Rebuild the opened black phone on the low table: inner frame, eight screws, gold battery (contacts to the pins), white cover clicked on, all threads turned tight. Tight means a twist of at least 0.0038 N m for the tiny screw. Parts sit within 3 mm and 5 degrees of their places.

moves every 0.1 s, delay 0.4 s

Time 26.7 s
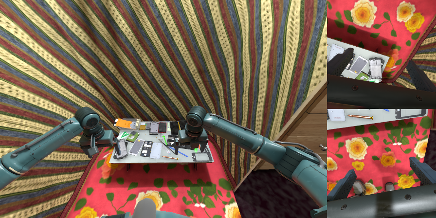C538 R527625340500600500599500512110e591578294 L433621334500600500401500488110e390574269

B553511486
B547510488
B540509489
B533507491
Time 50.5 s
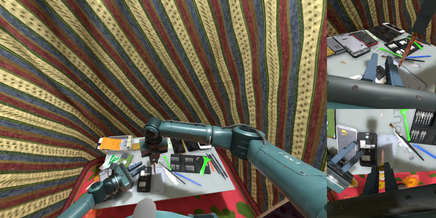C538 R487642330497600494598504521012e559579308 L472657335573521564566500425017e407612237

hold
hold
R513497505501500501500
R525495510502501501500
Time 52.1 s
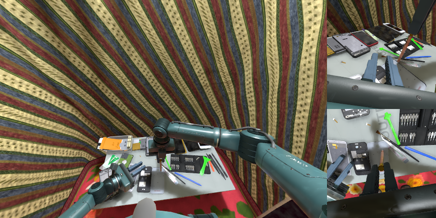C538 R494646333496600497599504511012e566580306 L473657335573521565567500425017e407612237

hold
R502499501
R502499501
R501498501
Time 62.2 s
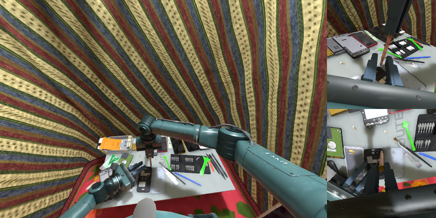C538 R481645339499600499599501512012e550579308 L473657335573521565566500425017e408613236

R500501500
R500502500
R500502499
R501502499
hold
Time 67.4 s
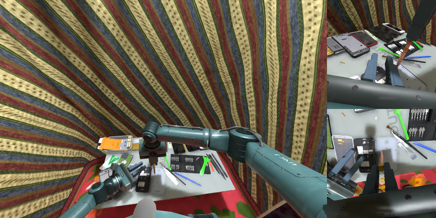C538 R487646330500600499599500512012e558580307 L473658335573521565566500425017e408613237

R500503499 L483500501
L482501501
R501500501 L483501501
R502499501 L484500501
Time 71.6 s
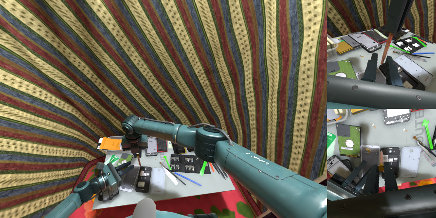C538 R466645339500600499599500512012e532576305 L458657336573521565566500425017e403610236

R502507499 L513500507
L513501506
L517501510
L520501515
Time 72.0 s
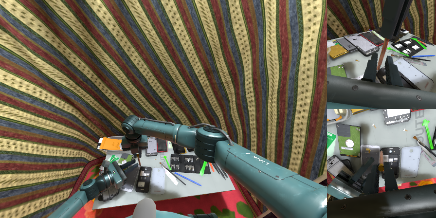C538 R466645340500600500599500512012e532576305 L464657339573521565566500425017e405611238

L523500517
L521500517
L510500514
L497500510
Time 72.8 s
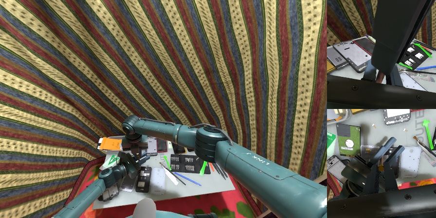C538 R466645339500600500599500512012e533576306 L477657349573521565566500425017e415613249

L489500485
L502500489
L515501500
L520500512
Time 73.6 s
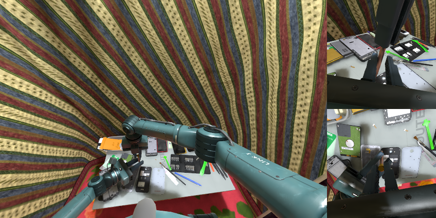C538 R466645340499600500599501512012e533576306 L470657343573521565567500426018e409613241

L485501499
L480500488
L477500483e480497483
L478500482
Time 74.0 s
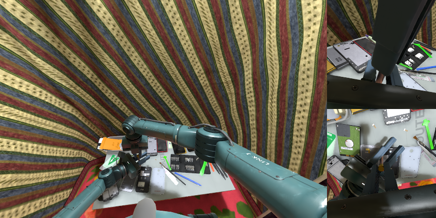C538 R466645339500600500599500512012e532576305 L477657349573521565566500425017e416613249

L489500485
L503500489
R503507499 L515501500
L520501513
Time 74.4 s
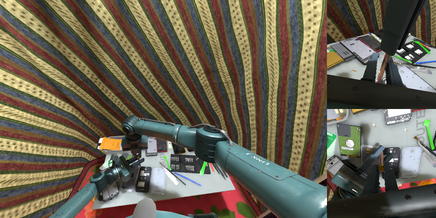C538 R466645339499600500599501512012e532576305 L469657344573521565566500425018e411612245

L524501518
L522500517
L510500515
L498500511
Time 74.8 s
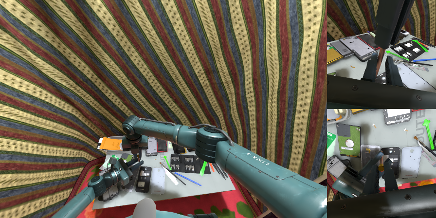C538 R466645339499600500599501512012e533577306 L470657343573521565567500426018e409612241

L486501499
L480501487
L476501482
R504507500500501499500 L476501481
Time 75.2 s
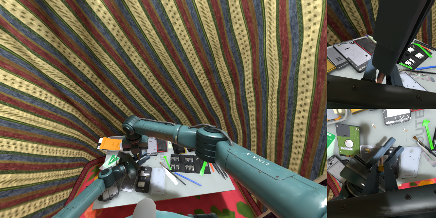C538 R466646339500600500599500512012e533576305 L476657349573521565566500425017e415613249

L478501482
L479501482e484495483
L479500484
L482500487
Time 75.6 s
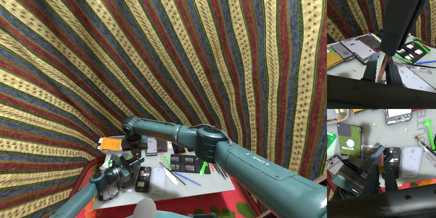C538 R466646339499600500599501512012e532577305 L469657344573521565566500425018e411612245

L489500494
L496501498
hold
hold
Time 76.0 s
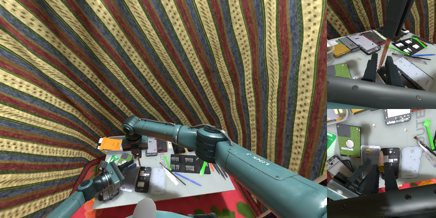C538 R466646340499600500599501512012e533577305 L460657337573521565566500425017e404611237

hold
hold
L501501500
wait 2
L500501500
hold
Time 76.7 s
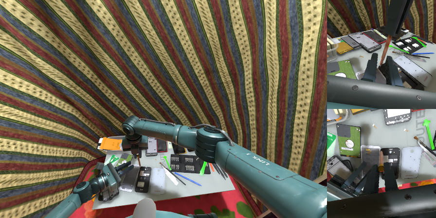C538 R466646340499600500599501512012e533577305 L458657336573521565566500425017e403610235

hold
R502506499 L508501504
R501505500 L515502508
L516501509
L515501507
L514501505
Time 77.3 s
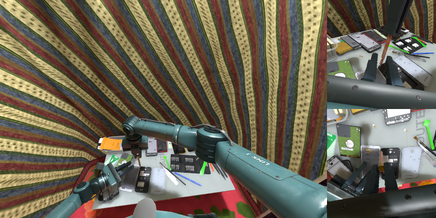C538 R466646340499600500599501512012e533577305 L458657336573521565566500425017e403610236

L514500505
L516500510
L520500515
L523500518
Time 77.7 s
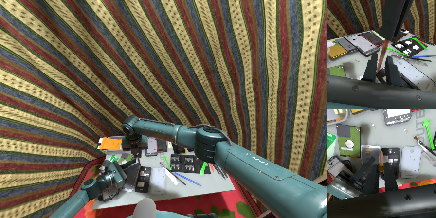C538 R466646340499600500599501511012e532576305 L465658339573521565566500425017e407612239

L521501518
L511500515
L497500510
L485501498
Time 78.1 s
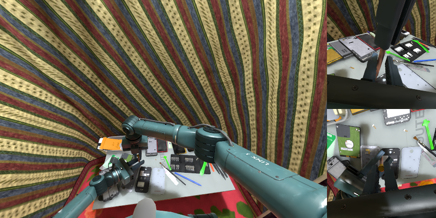C538 R466646340500600500599500511012e532576305 L471657343573521565567500425017e411613243

L480501488
L476501482e480497483
L476501481
L478501481
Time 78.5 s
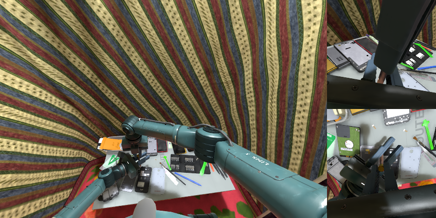C538 R466646340500600500599500511012e532576305 L476657350573521565566500425017e416613250

L480501482
L479501484
L481500487
L489500493
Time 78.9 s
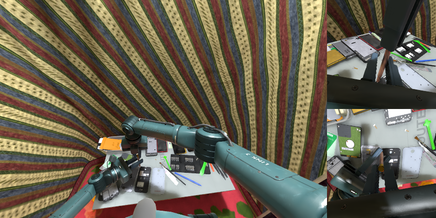C538 R466646340499600500599501512012e532577305 L467658343573521565566500425017e409612243

hold
hold
hold
R501501499
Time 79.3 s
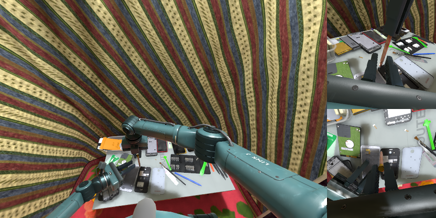C538 R466646340499600500599501511012e532577305 L459658336573521565566500425017e404611236

R500497499
R500493500
R499491500
R501493500 L499500500
R503495498
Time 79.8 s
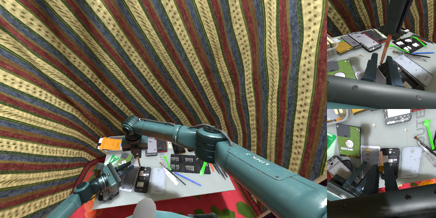C538 R466646339500600500599500511012e532577305 L458658336573521565566500425017e403611235

R511497492
R520500486
R525502481
R527502479
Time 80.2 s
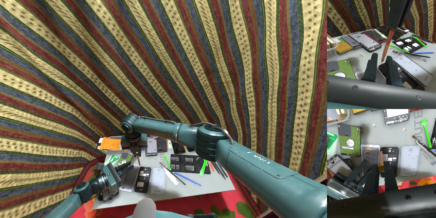C538 R466643339500600500599500511012e533575306 L458657336573521565566500425017e403610235

R528503479
R528503479e533503500
R527503479500500499500
R525503481
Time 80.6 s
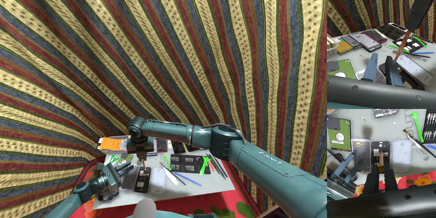C538 R475642332500600500599500511012e544578307 L458658336573521565566500425017e403610235

R518506486500500500500
R509507493
R503505498
hold
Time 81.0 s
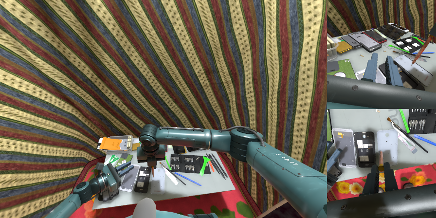C538 R487644323500600500599500511012e559580307 L458657336573521565566500425017e403610235

R500500500
hold
L501500499
R500501498 L506500495500502500500
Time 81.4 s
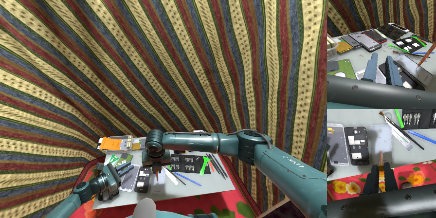C538 R491646320500600500599500511012e565581306 L458657336573521565566500425017e403610235

R499502496 L512500491500505500500
R499503497 L515501489500506500500
R500504499 L515500489500506500500
L515500488500506500500
R502500501 L514500488500506500500
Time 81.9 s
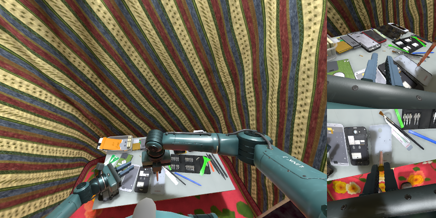C538 R491646320500600500599500511012e565582306 L459657335574521564565500424017e403610235

R502499502 L514500488500506500500
R501499502 L514500489500505500500
R501498501 L508500494500503500500
R501497501 L503500498
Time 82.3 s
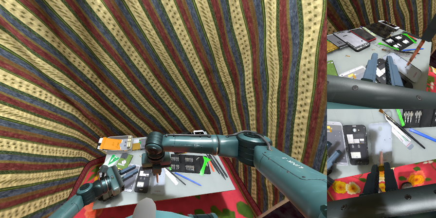C538 R491647319500600500599500511012e565582305 L465658330579521557558500419017e403610235

R499494501
R496491502
R486491508
R477494515
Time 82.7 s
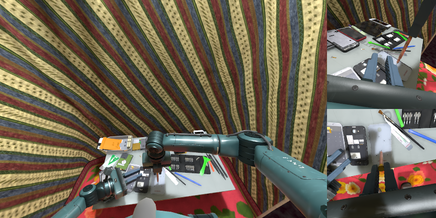C538 R491647320500600500599500511012e565582305 L470658325583521551553500415017e403610235

R474497517
R476499516500500500500
R486502509
R495504503
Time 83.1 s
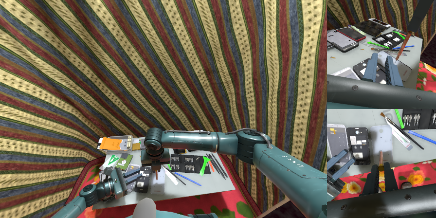C538 R489644322500600500599500511012e563581306 L470658325583521551552500415017e403610235

hold
R500502500
hold
hold
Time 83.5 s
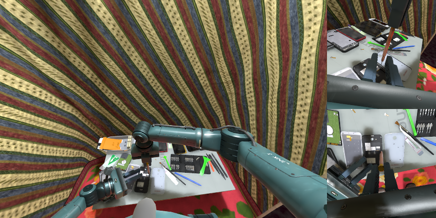C538 R479643328500600500599500511012e552580307 L470658325583521551552500415017e403610235

R501501499
R501502497
hold
R500502499
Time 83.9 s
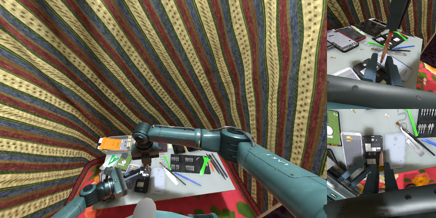C538 R479644328500600500599500511012e552580307 L470658326583521551552500415017e403610235

R500502500
hold
hold
R500499500
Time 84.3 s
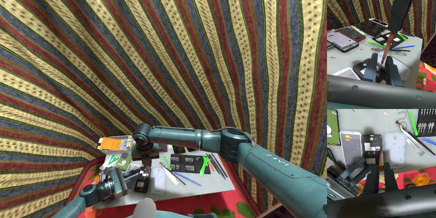C538 R479645327500600500599500511012e552581307 L470658326583521551552500415017e403610235

R500498501
hold
R500500500
R500502500
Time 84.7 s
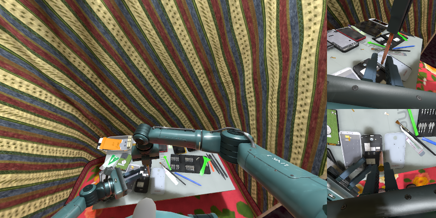C538 R479645327500600500599500511012e552581307 L470658326583521551552500415017e403610235

hold
R500501500
hold
hold
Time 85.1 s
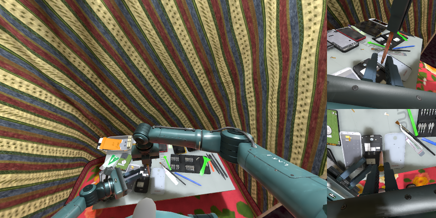C538 R479645327500600500599500511012e552581307 L470658325583521551552500415017e403610235

R500502499 L508499501
R501504499 L516498503
R501505499 L519499505
R502506499 L517500506
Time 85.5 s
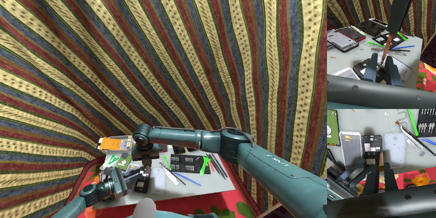C538 R479645327500600500599500511012e552581307 L470658326583521551552500415017e403610235

L515500504e505502508
L514500503e504501507
L518500507
L523500511
